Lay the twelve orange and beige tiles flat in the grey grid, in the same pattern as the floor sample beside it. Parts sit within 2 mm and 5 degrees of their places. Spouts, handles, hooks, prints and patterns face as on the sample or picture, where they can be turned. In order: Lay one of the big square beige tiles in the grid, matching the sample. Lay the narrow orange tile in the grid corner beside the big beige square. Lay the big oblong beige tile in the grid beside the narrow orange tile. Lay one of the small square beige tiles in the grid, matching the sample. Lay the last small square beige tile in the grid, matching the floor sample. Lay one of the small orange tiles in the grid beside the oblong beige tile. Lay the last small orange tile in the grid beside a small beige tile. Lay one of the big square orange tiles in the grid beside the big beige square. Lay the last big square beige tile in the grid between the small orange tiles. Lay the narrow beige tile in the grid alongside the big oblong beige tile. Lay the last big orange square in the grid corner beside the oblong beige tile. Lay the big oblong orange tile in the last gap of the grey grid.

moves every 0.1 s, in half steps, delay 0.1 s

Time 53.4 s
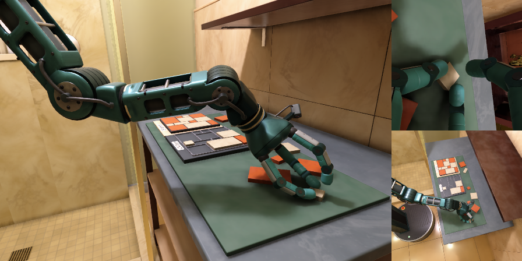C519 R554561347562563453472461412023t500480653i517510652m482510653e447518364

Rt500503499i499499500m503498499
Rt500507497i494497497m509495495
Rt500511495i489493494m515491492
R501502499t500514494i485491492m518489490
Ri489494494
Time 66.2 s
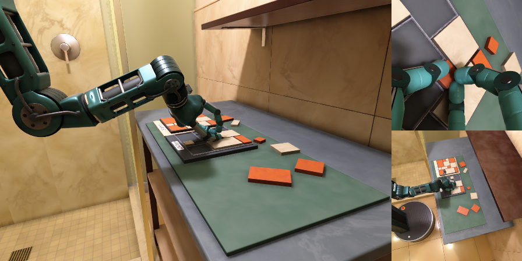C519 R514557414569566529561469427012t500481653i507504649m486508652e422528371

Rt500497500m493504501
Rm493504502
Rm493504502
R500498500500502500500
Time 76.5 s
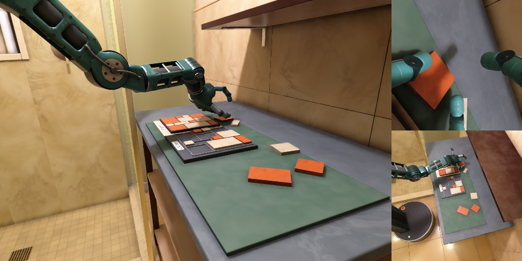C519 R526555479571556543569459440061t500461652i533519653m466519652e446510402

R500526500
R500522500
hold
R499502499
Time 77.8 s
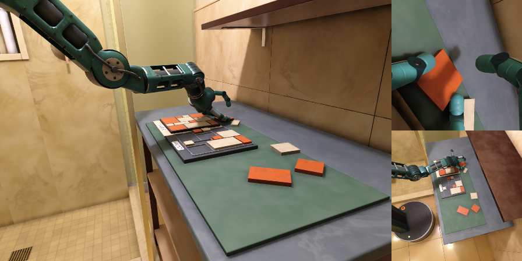C519 R526559479571556543569458441052t500465653i528516652m469518653e447509402

Ri484491493
Ri492496497
Ri499499500
R500496500
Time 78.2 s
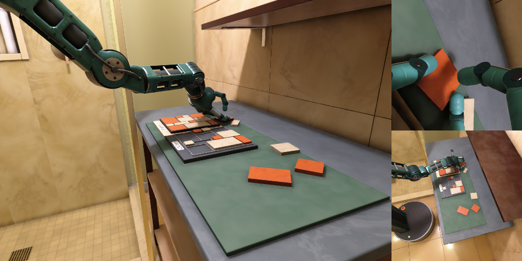C519 R526559479571556543569458441035t500467652i508505643m470517652e447509402

R501488499
R502474496500502500500
R499462487500504500500
R492456466501508499500
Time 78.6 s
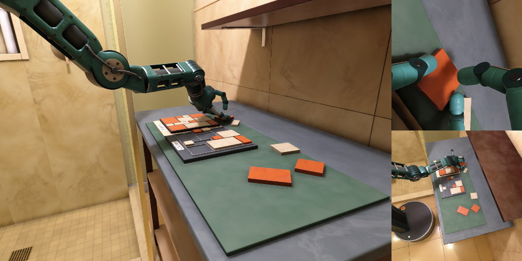C519 R526557478571556543569458441035t500467652i509505644m470517652e446510402

R489458442501510499500
R484470416500510500500
R483482401500510500500
R481496393500510500500
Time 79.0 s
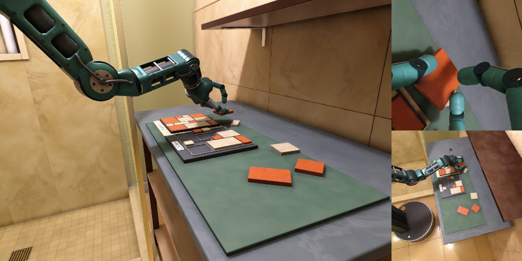C519 R524549467573556539565458437035t500467652i509505644m470517652e440517395

R481502393500510500500
R484508405500510500500
R486512419499510499500
R490516443499508499500
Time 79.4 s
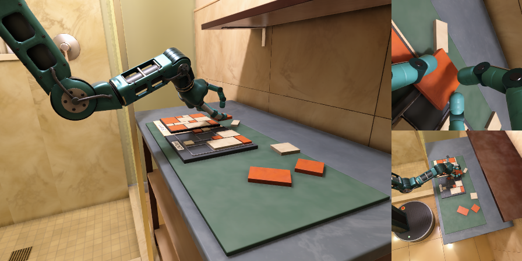C519 R520548445576556534561459432035t500467652i509505644m470517652e431524383

R494514464500506500500
R499510484
R500504494
R500500500
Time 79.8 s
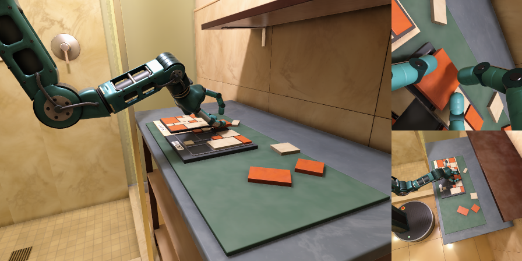C519 R519551437577556530558458430035t500467652i509505644m470517652e427526379

hold
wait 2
R499506501500502500500
R497512500500502503500
R497516500
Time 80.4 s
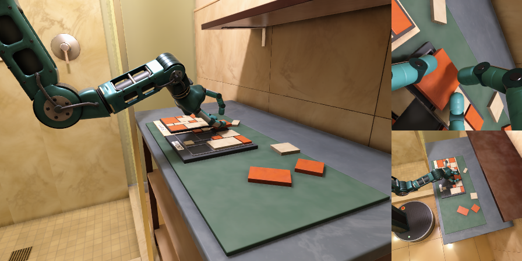C519 R519552437577556530557458429035t500467652i509505644m470517652e426526379

R500514500
R500514500
R500510500
hold
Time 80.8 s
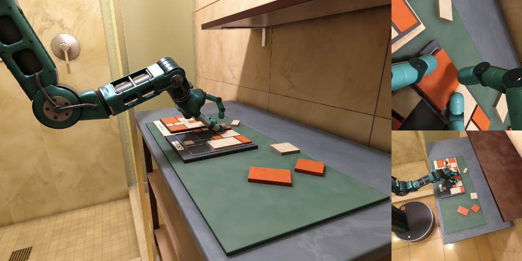C519 R518555437577557529558459429035t500467652i509505644m470517652e426526378

hold
R500502500i500500501
Rt500512496i506503503m516491494
Rt500502499i517510506m505497498
Rt500495500i523514507m497502500
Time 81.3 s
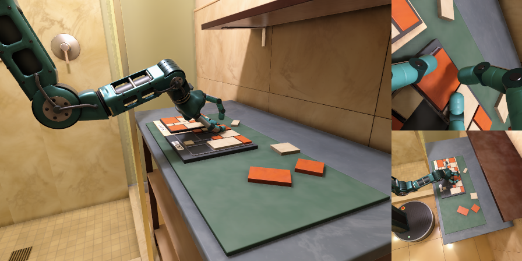C519 R518555437577557529558459429036t500467652i510506645m470517652e426526378

Rt500494501i520512506m495503501
Rt500494501i512507503m494503501
Rt500497501m494504501
Rm493504501
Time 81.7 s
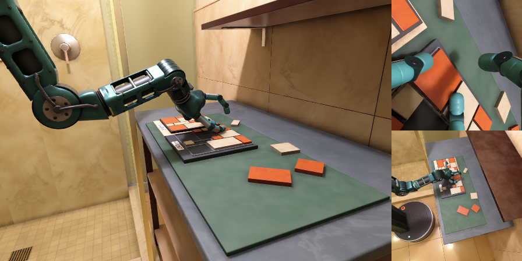C519 R518555437577557529558459429057t500461652i532519652m470517652e426526378

Rm493504501
Rt500501500m493504501
R500500497m493504501
R500498497m493504501
R500492497
